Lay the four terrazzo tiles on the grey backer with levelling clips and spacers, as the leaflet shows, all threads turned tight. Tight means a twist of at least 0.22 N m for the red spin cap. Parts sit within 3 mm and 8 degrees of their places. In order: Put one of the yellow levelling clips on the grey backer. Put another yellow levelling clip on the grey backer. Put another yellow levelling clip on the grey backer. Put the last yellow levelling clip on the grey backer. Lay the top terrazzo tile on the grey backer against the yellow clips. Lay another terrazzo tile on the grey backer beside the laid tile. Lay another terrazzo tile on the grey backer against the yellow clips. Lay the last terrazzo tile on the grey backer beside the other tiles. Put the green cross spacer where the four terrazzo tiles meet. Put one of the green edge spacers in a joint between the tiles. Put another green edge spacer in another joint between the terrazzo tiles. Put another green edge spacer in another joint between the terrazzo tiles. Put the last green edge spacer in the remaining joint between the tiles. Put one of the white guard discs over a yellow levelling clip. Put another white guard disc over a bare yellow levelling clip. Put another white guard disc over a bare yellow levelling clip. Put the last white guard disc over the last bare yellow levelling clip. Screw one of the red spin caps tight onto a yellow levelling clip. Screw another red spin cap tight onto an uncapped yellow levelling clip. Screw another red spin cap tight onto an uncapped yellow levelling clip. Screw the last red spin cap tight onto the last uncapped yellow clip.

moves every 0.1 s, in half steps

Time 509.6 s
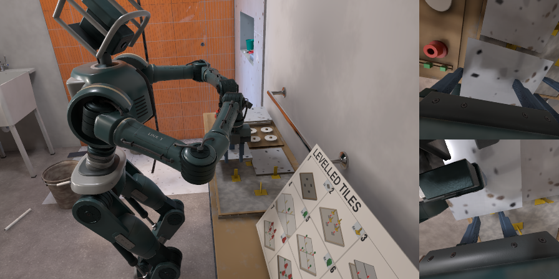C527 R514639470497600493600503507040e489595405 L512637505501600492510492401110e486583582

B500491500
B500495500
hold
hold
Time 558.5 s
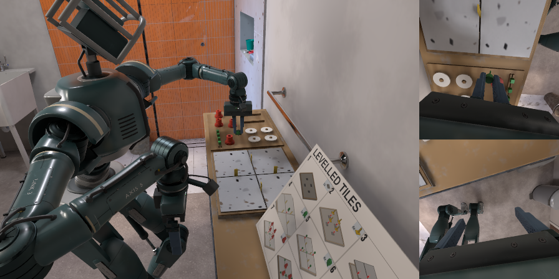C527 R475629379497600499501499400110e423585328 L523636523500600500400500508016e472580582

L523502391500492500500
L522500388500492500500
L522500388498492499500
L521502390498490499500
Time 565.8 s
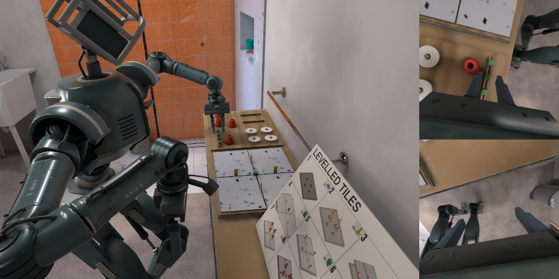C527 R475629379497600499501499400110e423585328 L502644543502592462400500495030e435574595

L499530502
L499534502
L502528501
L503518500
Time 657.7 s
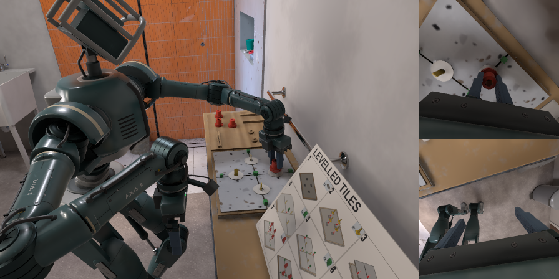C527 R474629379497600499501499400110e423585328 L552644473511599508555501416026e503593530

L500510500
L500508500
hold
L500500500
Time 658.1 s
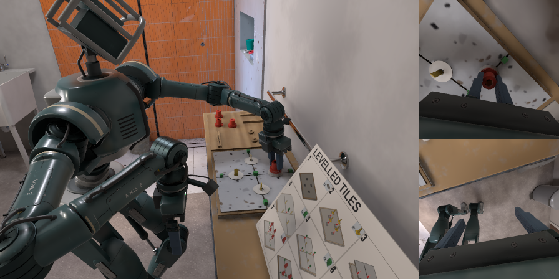C527 R474629379497600499501499400110e423585328 L552645473511599508555501416026e503594530

hold
hold
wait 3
L500502500500508500500
L500502500500520500500
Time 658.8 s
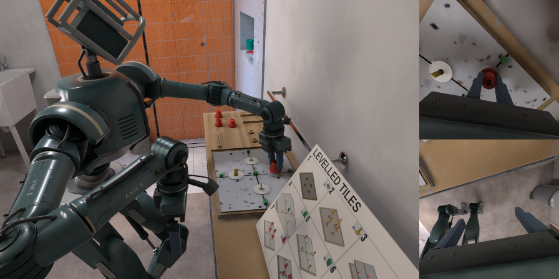C527 R474629379497600499501499400110e423585328 L552645473511599508553501415026e503594530

L500502500500546500500
L501502498500572500500
L500502500500586500500
L500502500500588500500
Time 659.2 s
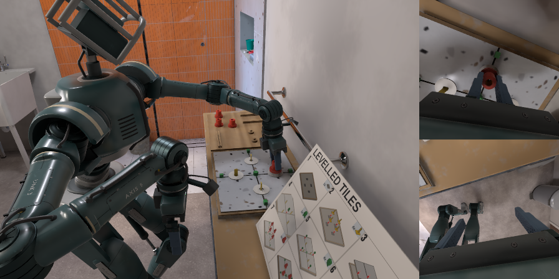C527 R474629379497600499501499400110e423585328 L552645472513599502511500401026e503594534

L500502500501588498500e499488519
L500502500503588500500
L500502500503590500500
L502502501503590500500
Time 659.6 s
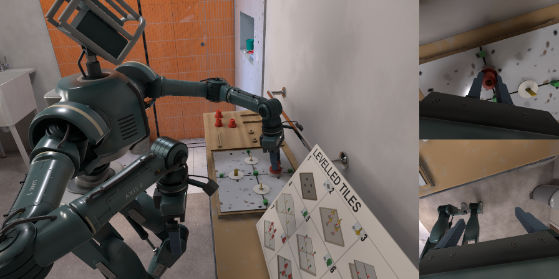C527 R474629379497600499501499400110e423585328 L552645472511599493449500414026e502592537

L500502503501588498500
L500502503501588498500
L500502503503588500500
L500502503503588500500
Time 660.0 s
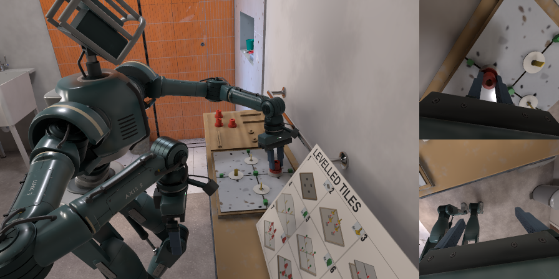C527 R474629379497600499501499400110e423585328 L552646472505599487408499461026e502592538

L500502503501588498500e505490489
L500502503501582498511
L500502503502550497500
L500502500501512498500
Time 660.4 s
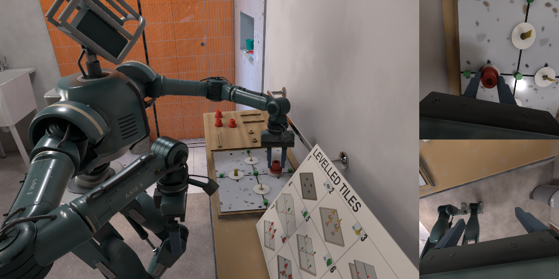C527 R475629379497600499502499400110e423585328 L551646472497599486401499513037e503591536

L501498498500464500500
L501498498502428501500
L500500500500412500500
L502500501500408500500
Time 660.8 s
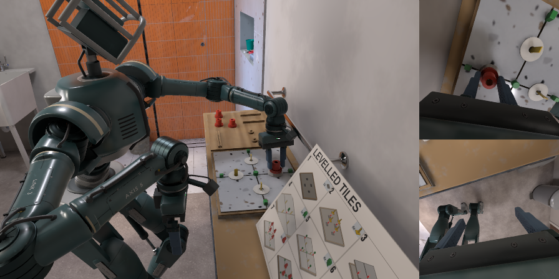C527 R474629379497600499501499400110e423585328 L551646472503599487404500473037e502592537

L502500501499406502500e499498504
L500500500499408502500
L502500501500408500500
L500500500500408500500
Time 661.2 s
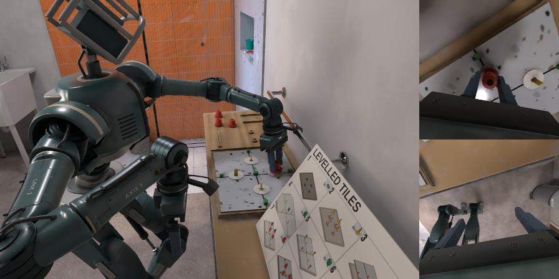C527 R474629379497600499501499400110e423585328 L552646473511599493442500419037e502592538

L500500500499410502500
L499500502499408502500
L500500503500408500500e505500482
L500502500500408500500
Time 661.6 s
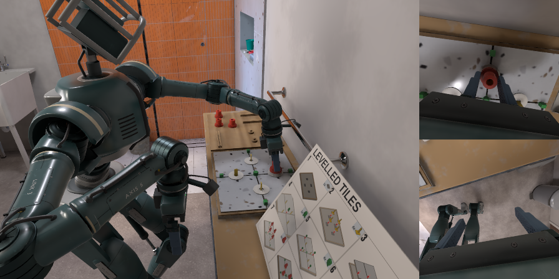C527 R474629379497600499501499400110e423585328 L552646473513599501503501400037e503593534

L500500500500408500500
L499500502499408502500
L499500502500408500500
L500500500500408500500e502500477
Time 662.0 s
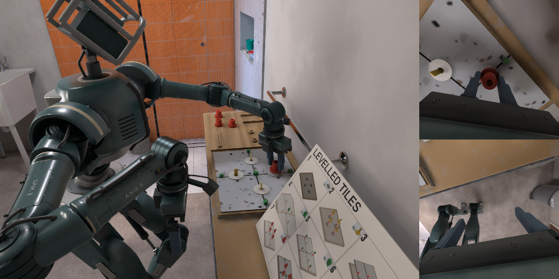C527 R475629379497600499501499400110e423585328 L552646473510599510564501423037e503595529

L500500500500408500500
L499500502500408500500
L497502500500408500500
L500500500500416500480
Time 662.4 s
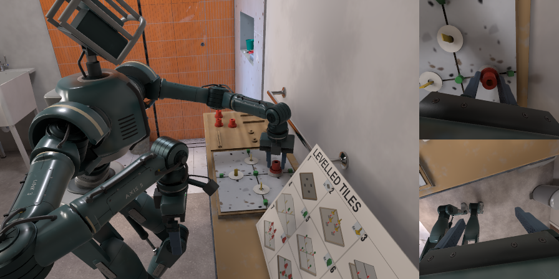C527 R475629379497600499501499400110e423585328 L552646473502599515598501480037e504596524

L500500500500444500500
L500502500500476500500
L499502502500494500500
hold
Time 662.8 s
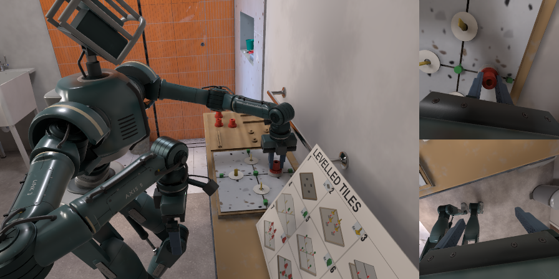C527 R474629379497600499501499400110e423585328 L551646473499599515600501506026e504596522

hold
L502500501500538500500e500494510
L502500501500574500500
L500500500500592500500
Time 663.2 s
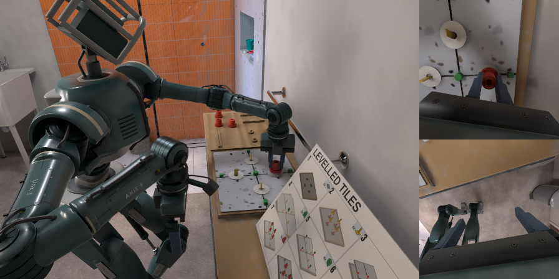C527 R474629379497600499501499400110e423585328 L552646473503599514596501473026e504596524

L500502500501594498500e500490527
L502502501501594498500
L502500501500592500500
L502500501502592501500
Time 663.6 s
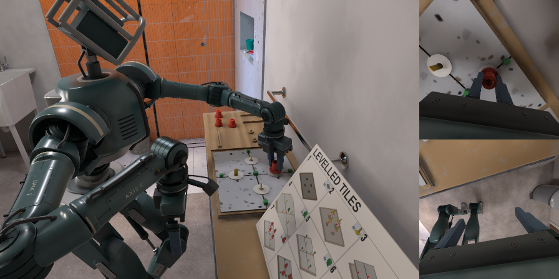C527 R474629379497600499501499400110e423585328 L552646473511599508558500419026e503594530

L501500498503592500500
L500500500501594498500e497490525
L500500500500592500500
L500500500500592500500
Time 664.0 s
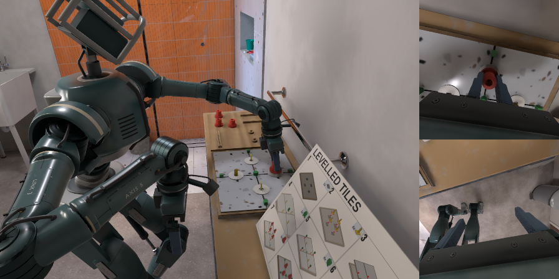C527 R475629379497600499501499400110e423585328 L552646472513599499495500400026e502593535

L500500500503592500500
L500500500503594500500
L500500500501594498500
L500500500501592498500e500494507
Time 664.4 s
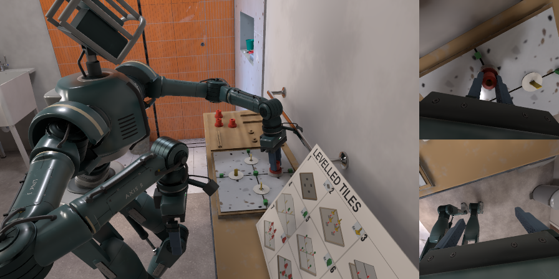C527 R474629379497600499501499400110e423585328 L552646472510599491434500425026e502593538

L500500500501592498500
L502500501501592498500
L502500501501592498500
L499500502501594498500e505492489
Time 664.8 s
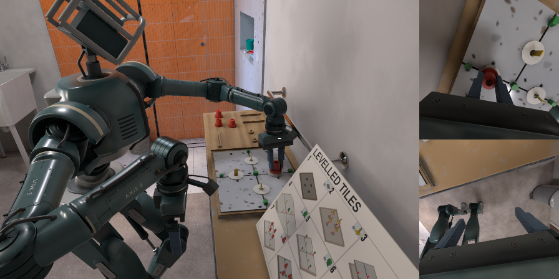C527 R474629379497600499501499400110e423585328 L551646472503599487404499473026e502592537

L499500502501588498511
L500500500501554498500
L500500500501512498500
L500500500501464498500
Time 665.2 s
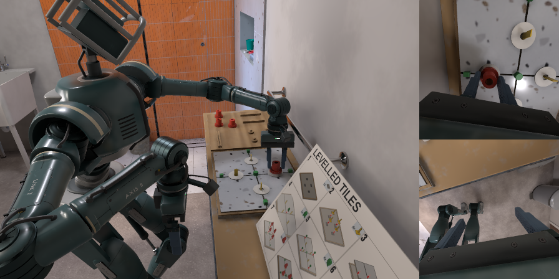C527 R475629379497600499501499400110e423585328 L551646472498599487400499509037e503591536

L500500500500428500500
L501500498499412502500e498500510
L502500501499408502500
L502500501500408500500
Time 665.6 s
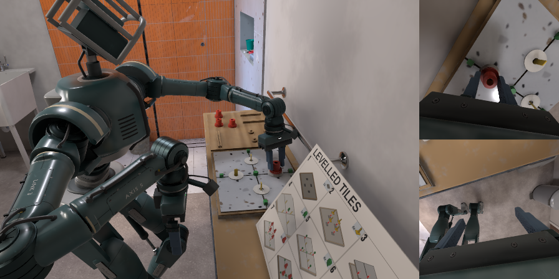C527 R474629379497600499501499400110e423585328 L552646472506599488414500449037e502592538

L500500500500408500500
L500500500500408500500
L500500500499408502500e502502490
L500502500499408502500
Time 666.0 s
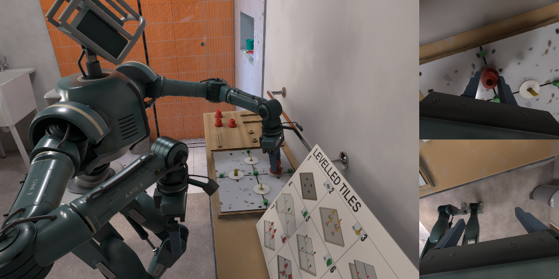C527 R475629379497600499501499400110e423585328 L552646472512599495463500407037e502593537

L500500500499408502500
L499502502500408500500
L499500502500408500500e505500479
L500500503500408500500
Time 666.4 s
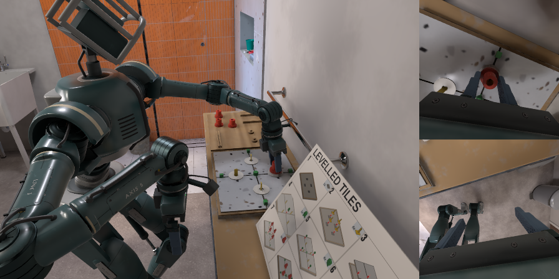C527 R474629379497600499501499400110e423585328 L552646473513599505529501404037e503594533

L500498500500410500500
L499502502499408502500
L499502502499408502500
L499500502500408500500e503502475
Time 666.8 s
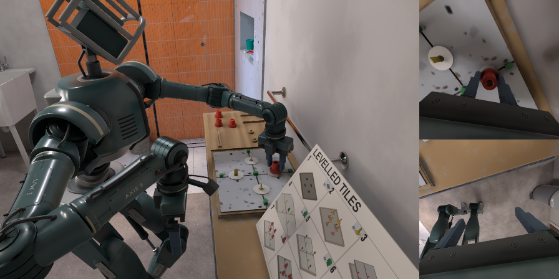C527 R474629379497600499501499400110e423585328 L552646473507599512581501442037e503595528

L498500499500408500500
L500500500500408500500
L500500500500414500480
L498500499500444500500
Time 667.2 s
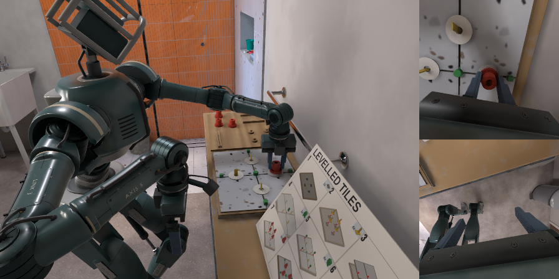C527 R475629379497600499501499400110e423585328 L551646473500599515600501495033e504596523

L498500499500476500500
L499500502500494500500
hold
hold
hold
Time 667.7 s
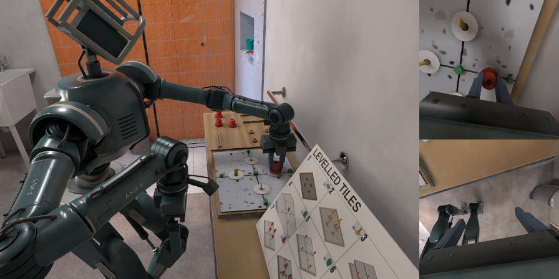C527 R474629379497600499501499400110e423585328 L551646473498599514600501506026e503596522

L502500501500538500500e502490511
L503500500501574498500
L502500501501592498500
L500500500500592500500
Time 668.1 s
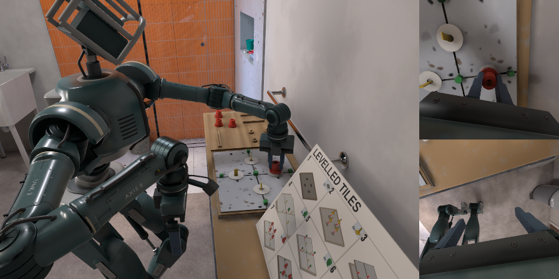C527 R474629379497600499501499400110e423585328 L551646473503599514596501473026e504595525

L502500501500592500500
L500500500500592500500e499490526
L500500500501594498500
L500500500503594500500
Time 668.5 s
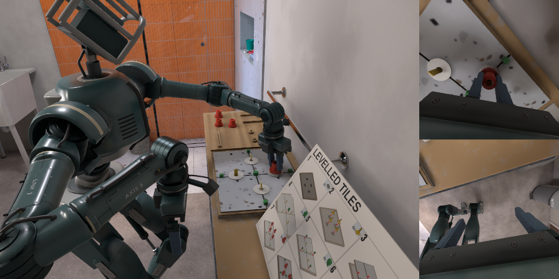C527 R475629379497600499501499400110e423585328 L552646473512599507551500414026e503594531

L500500500503592500500
L500500500502592501500
L500500500502592501500e498490520
L500500500500592500500
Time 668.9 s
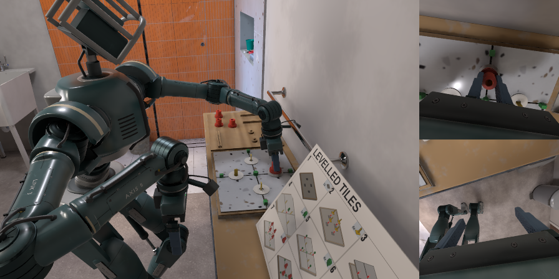C527 R474629379497600499501499400110e423585328 L552647472513599500495500400026e502593536

L500500500501594498500
L500500500501594498500
L500500500501592498500
L500500500501592498500
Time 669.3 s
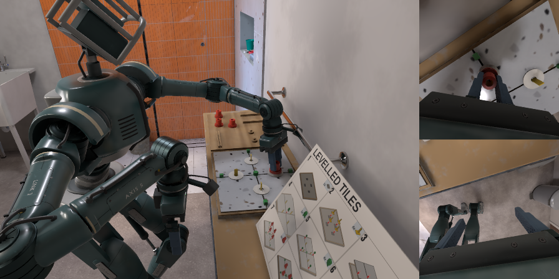C527 R475629379497600499501499400110e423585328 L552647472509599490428499430026e502593538

L499500502501592498500e503488500
L499500502501592498500
L499500502501594498500
L499500502501588498511
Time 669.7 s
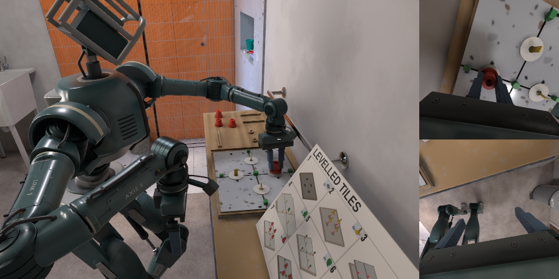C527 R475629379497600499501499400110e423585328 L551647472500599486401499490026e502591537

L499500502501554498500
L500500500501512498500
L501500498501464498500
L503500500500430500500
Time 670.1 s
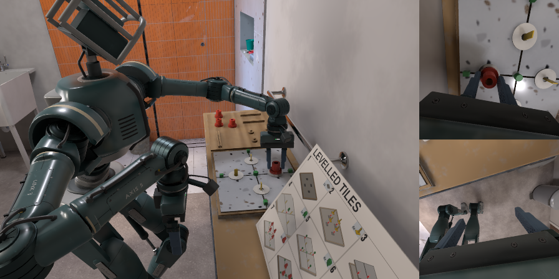C527 R475629379497600499501499400110e423585328 L551647472499599487400500503037e502591536

L500500500499412502500
L502500501499408502500e499496509
L500500500500408500500
L500498500500408500500
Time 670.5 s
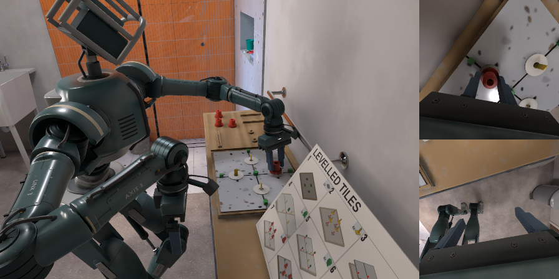C527 R474629379497600499501499400110e423585328 L552647472508599489418500442037e502591538

L500500500499408502500
L502500501499408502500
L500500500499408502500
L500500500500410500500
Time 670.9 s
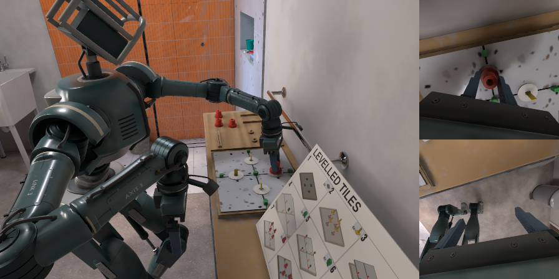C527 R475629379497600499501499400110e423585328 L552647472513599496472500404037e502593537

L499502502500408500500e505502479
L499502502499408502500
L500500503499408502500
L499500502499408502500
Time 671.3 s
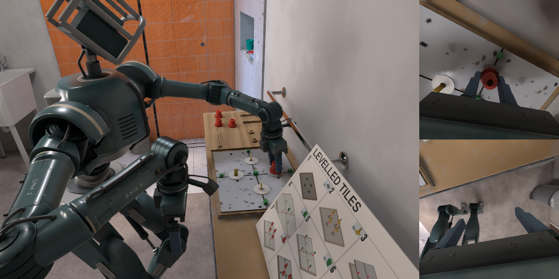C527 R474629379497600499501499400110e423585328 L552647473512599505536500407037e503594532

L500500500500408500500e505502472
L500500500500408500500
L499500502500408500500
L497502500500408500500
